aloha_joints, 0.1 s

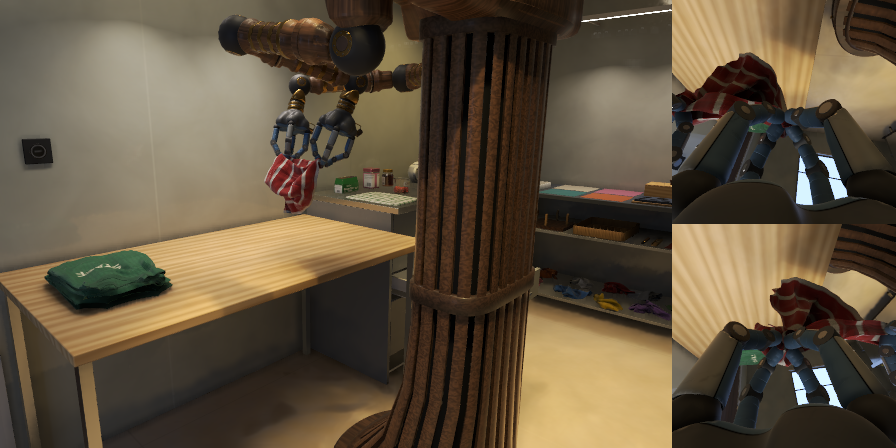R joints 35 89 -95 98 108 -71 -77, 655 -17 1171, -16 37 -91, -68 63 38, 13, tips 0 -18 175, 12 1 173, 1 15 173, -12 0 172. L joints 8 100 -103 121 91 -98 157, 469 -20 1171, 17 37 -91, -66 -64 -38, 6, tips 0 14 173, 12 1 172, 0 -12 173, -15 1 174. Torso joints 496. Base. Camera -684 1085 1319, 69 -69 -22, -71 -70 0
[0.136, 1.752, -1.797, 2.109, 1.588, -1.705, 2.748, 0.03, 0.000, 0.014, 0.173, 0.012, 0.001, 0.172, 0.000, -0.012, 0.173, -0.015, 0.001, 0.174, 0.617, 1.558, -1.651, 1.704, 1.884, -1.241, -1.348, 0.07, 0.000, -0.018, 0.175, 0.012, 0.001, 0.173, 0.001, 0.015, 0.173, -0.012, 0.000, 0.172, 0.496, 0.000, 0.000, 0.000]

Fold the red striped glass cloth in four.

[0.136, 1.755, -1.791, 2.093, 1.601, -1.713, 2.732, 0.00, 0.000, -0.005, 0.160, -0.019, 0.000, 0.149, 0.000, 0.018, 0.149, 0.018, 0.000, 0.148, 0.613, 1.556, -1.641, 1.687, 1.898, -1.255, -1.360, 0.00, 0.000, 0.004, 0.160, -0.017, 0.000, 0.149, 0.000, -0.017, 0.149, 0.016, 0.000, 0.150, 0.495, -0.001, 0.000, 0.000]
